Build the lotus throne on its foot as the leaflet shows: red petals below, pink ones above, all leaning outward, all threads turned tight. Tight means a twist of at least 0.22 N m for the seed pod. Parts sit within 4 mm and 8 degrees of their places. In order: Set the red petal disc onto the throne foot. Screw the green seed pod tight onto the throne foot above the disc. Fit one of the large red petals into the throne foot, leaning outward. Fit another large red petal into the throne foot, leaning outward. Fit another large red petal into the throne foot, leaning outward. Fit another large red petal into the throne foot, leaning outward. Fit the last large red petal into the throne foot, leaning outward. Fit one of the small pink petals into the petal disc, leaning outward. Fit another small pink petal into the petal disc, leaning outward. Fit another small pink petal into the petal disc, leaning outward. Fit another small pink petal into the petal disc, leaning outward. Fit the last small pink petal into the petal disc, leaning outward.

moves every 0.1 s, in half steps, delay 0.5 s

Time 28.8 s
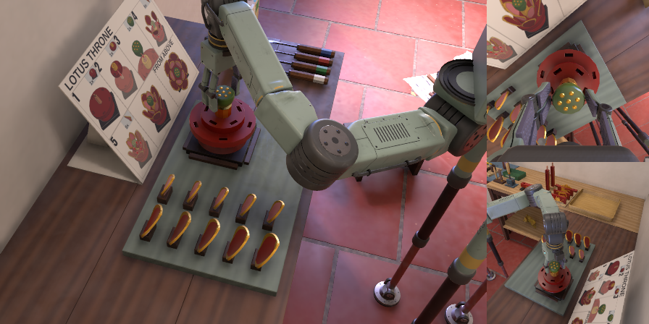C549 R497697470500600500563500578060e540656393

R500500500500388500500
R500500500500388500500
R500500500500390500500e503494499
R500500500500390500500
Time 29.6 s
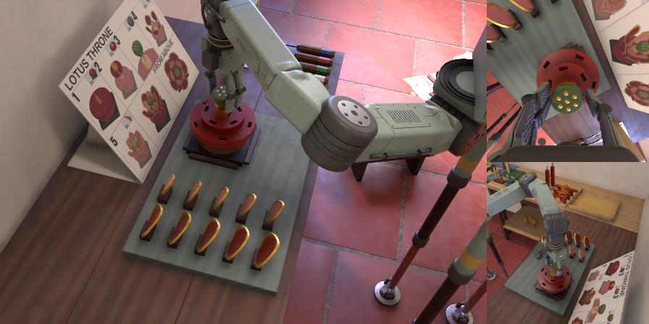C549 R497697470501600500418501557060e544645394

R500502500500388500500e501502498
R500500500500390500500e500500500
R500500500500390500500e502496501
R500500500498390499500e498504499
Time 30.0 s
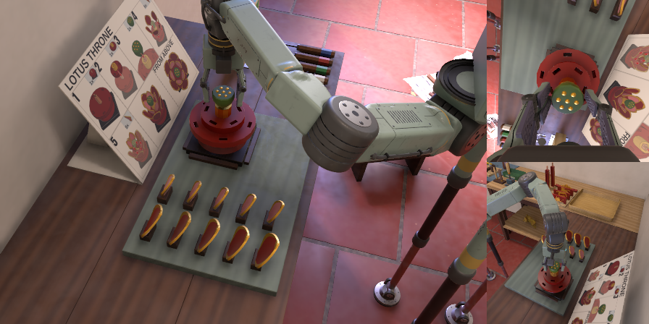C549 R497697470501600500401501487060e544645393

R500500500498388499500
R500500500500390500500e501500498
R500498500500390500500e501502498
R500500500500390500500e496510498
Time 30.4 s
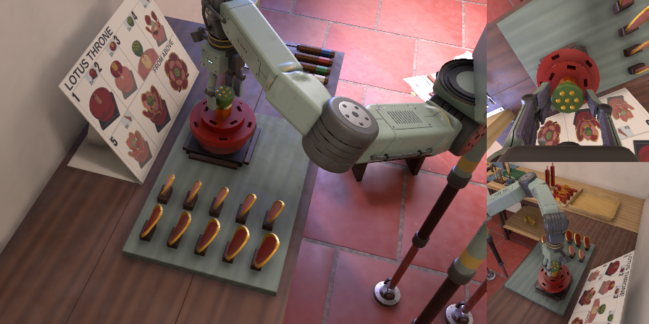C549 R497697470501600501451501413060e545645393

R500500500498388499500e500500500
R500500500500390500500e497504501
R500500500500390500500e500500500
R500502500500388500500
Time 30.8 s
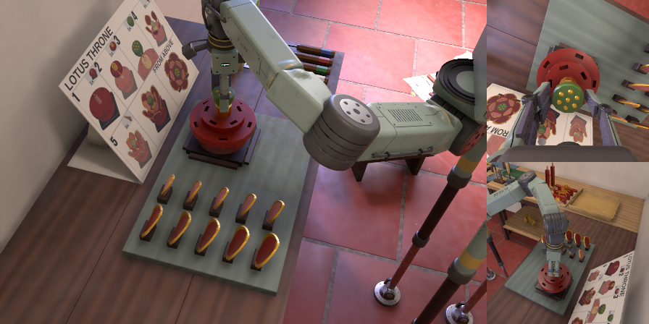C549 R497697470500600501531501405060e545646393

R500500500498394499460
R500498500500434500460e508482502
R500500500500474500460
R500500500500494500460
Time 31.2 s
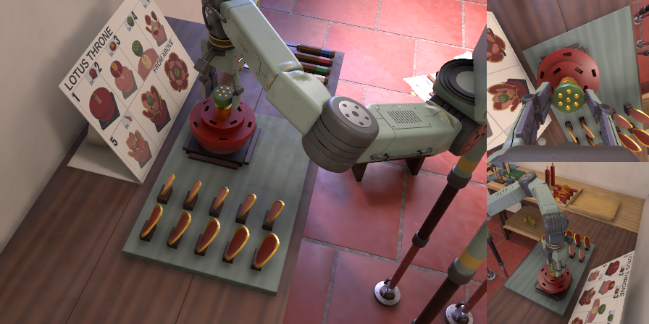C549 R497697470500600500591500459060e544646393

R498500499500498500460
R498500499500500500490
R498502499500500500490
R498502499500502500490
